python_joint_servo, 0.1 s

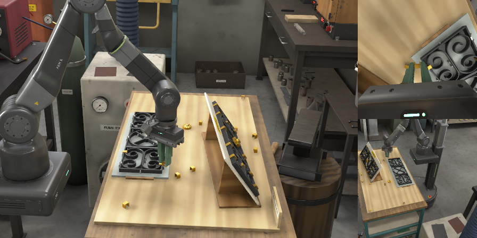R joints -14 37 99 -1 44 -42, 498 38 74, 0 -1 -100, -83 56 0, 15. Torso joints 501. Base. Camera 577 -1251 858, -3 90 -44, 100 4 3
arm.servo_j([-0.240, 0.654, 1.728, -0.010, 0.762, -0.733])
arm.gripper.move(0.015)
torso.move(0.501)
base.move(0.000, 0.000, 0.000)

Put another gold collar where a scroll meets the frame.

arm.servo_j([-0.306, 0.653, 1.728, -0.010, 0.764, -0.824])
arm.gripper.move(0.007)
